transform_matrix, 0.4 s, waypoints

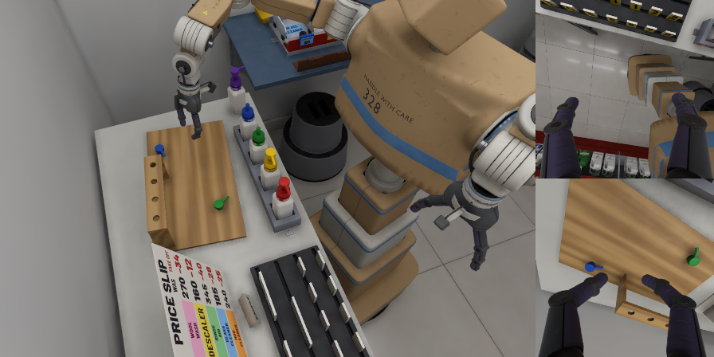R 474 -397 1022, 18 -2 -98, -4 100 -3, 47, tips 0 -32 146, 0 32 146. L 248 290 1205, 0 0 -100, 0 -100 0, 126, tips 0 75 146, 0 -74 147. Base. Camera 717 364 1876, -32 -46 -83, -82 57 0
right matrix: -0.983 -0.044 0.179 0.474 -0.049 0.999 -0.020 -0.397 -0.178 -0.028 -0.984 1.022; gripper: 0.047; thumb: 0.000 -0.032 0.146; index: 0.000 0.032 0.146
left matrix: 1.000 0.000 0.000 0.248 0.000 -1.000 -0.001 0.290 0.000 0.001 -1.000 1.205; gripper: 0.126; thumb: 0.000 0.075 0.146; index: 0.000 -0.074 0.147
base: 0.000 0.000 0.000

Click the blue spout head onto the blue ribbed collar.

right matrix: -0.806 0.535 0.253 0.525 0.498 0.844 -0.199 -0.467 -0.320 -0.034 -0.947 0.949
left matrix: 1.000 0.000 0.000 0.248 0.000 -1.000 -0.001 0.289 0.000 0.001 -1.000 1.206
